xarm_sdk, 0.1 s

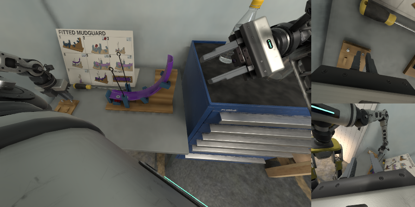R 344 45 1112, -70 66 -26, 44 69 57, 40. L 187 629 811, 13 9 -99, 57 -82 0, 16. Base. Head 31 53. Camera 103 39 1261, 51 32 -80, 52 -85 0
right.set_servo_cartesian([344.5, 44.7, 1112.0, 114.7, -50.8, -152.8])
right.set_gripper_position(313)
left.set_servo_cartesian([186.9, 629.5, 810.7, -179.9, -9.0, 34.9])
left.set_gripper_position(122)
base.move(0.0, 0.0, 0.0)
head.move(31.5, 52.9)

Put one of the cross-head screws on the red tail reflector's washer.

right.set_servo_cartesian([344.5, 44.6, 1112.0, 114.6, -50.7, -152.7])
left.set_servo_cartesian([188.2, 629.2, 798.8, -180.4, -9.0, 35.5])
